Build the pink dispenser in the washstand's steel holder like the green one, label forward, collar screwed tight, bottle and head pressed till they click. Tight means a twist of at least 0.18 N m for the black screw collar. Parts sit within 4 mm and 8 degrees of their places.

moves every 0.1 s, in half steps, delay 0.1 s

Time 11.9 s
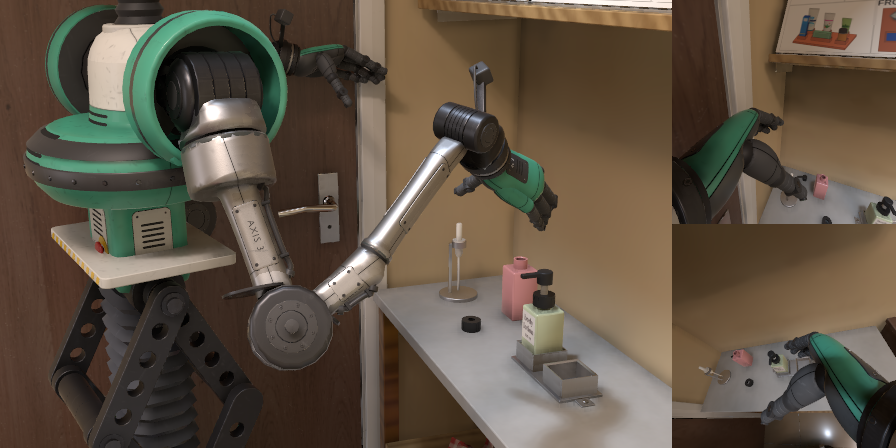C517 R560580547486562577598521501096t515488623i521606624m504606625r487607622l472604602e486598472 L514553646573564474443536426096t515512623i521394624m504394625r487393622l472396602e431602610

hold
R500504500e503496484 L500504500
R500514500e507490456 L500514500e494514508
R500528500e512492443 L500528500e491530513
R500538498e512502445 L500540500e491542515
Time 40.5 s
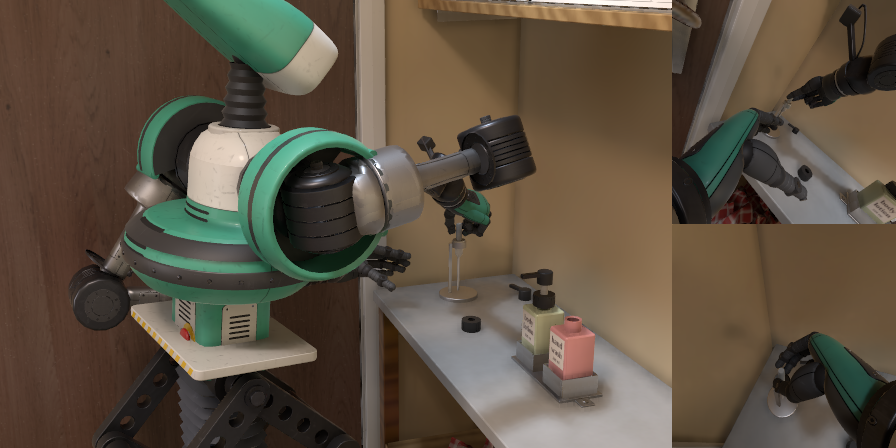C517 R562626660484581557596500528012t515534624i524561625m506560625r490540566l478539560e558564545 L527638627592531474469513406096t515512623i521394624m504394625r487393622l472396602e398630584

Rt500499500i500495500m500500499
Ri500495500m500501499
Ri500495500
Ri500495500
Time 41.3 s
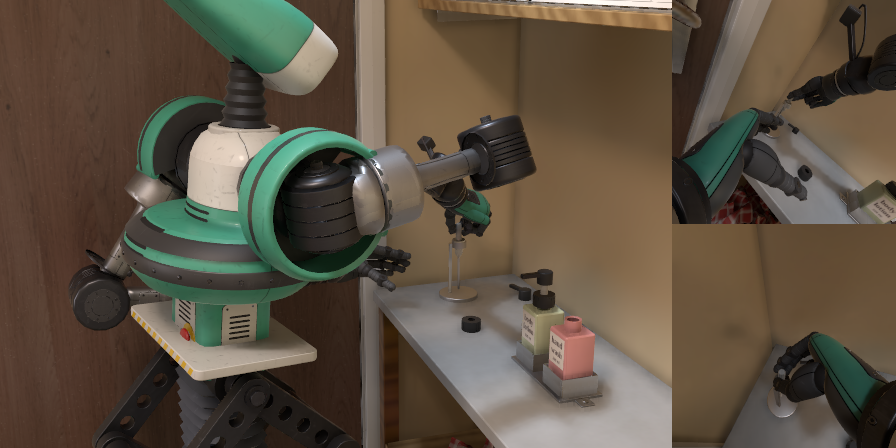C517 R562626660484581557596500528006t515535624i524554625m506559625r490540565l479539559e558564545 L527638627592531474469513406096t515512623i521394624m504394625r487393622l472396602e398630584

Rr500500497l500500498
Rr500501498l500501498
R500494500m500497499
R500474500
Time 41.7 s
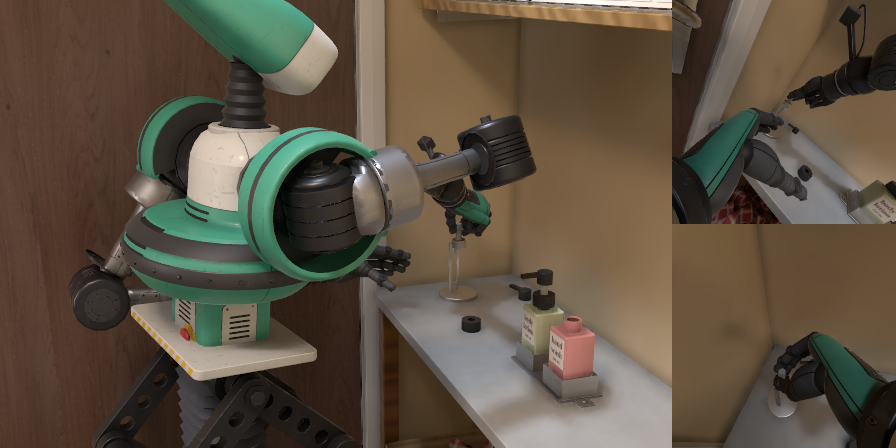C517 R562626660484581557596500528006t515536624i524554625m506559625r490540562l479540556e558564545 L527638627592531474469513406096t515512623i521394624m504394625r487393622l472396602e398630584

R500450500
R500428500e499462492
R502414500e497454490
R500408500e495454492
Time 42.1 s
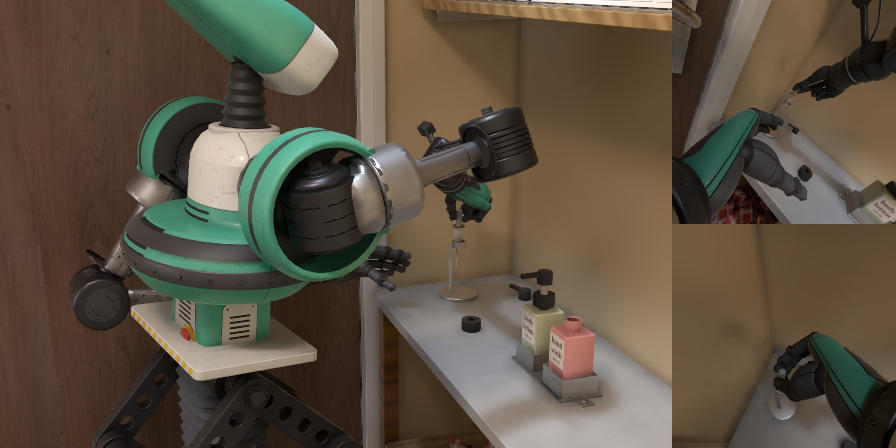C517 R562617660484581557596500528006t515536624i524554625m507558625r490541561l479540555e558559544 L527638627592531474469513406096t515512623i521394624m504394625r487393622l472396602e398630584

R500408498
R503410492
R507416478
R515428455e511464451
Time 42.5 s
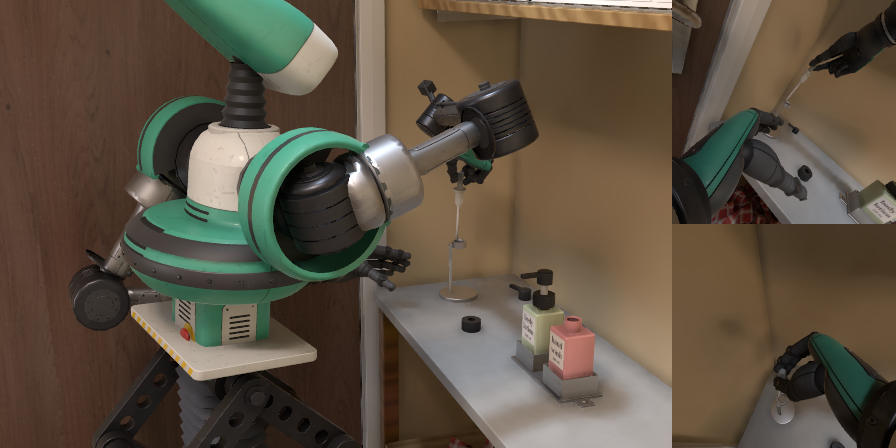C517 R562597659484581557596500528005t515536624i524554625m507558625r490541561l479540555e557550541 L527638627592531474469513406096t515512623i521394624m504394625r487393622l472396602e398630584

R523444429e519466429
R528462410t500504499i499499500m499497498r500501499e524476411
R530478400t500505499m499496498l500500499e524488399
R533484396r499501498
